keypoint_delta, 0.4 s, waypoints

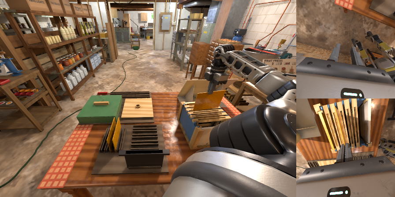R 346 320 514, 5 100 0, 14 0 -99, 2. L -398 316 33, 0 100 0, 99 0 11, 34. Base. Head -46 36. Camera 645, 0 58 81, 100 0 0

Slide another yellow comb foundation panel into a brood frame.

R509507502502499497500499506 L500500500 B500500500
